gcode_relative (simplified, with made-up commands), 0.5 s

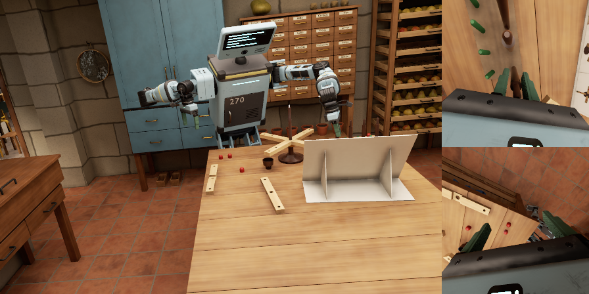R 313 -394 1027, 0 0 -100, -94 -34 0, 110. L 656 295 941, 15 20 -97, 77 -64 -1, 27. Base. Camera 2060 -695 1567, -90 23 -36, 29 95 -11

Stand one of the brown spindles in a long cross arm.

T2 G91 G1 X-0.7 Y-0.3 Z15.0 A0.0 B-0.1 C-0.5 S0.0
